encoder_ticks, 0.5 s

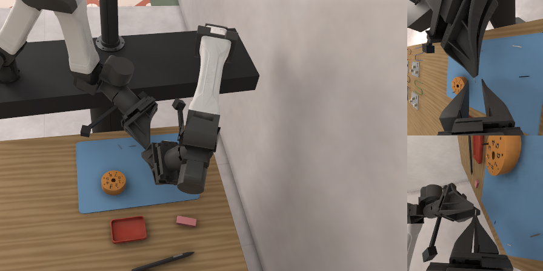R joints 58 31 141 -66 114 -67, 386 24 876, 81 53 -26, -36 9 -93, 0. L joints 23 59 51 78 54 22, 412 29 873, -32 -49 -81, -11 87 -48, 28. Camera 1024 -131 1732, -58 28 -77, 28 95 14
2712,2399,3657,1298,3350,1284,0,2309,2719,2628,2931,2668,2299,28

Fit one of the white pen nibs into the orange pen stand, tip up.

2719,2343,3657,1409,3375,1379,0,2298,2744,2511,2968,2719,2273,28
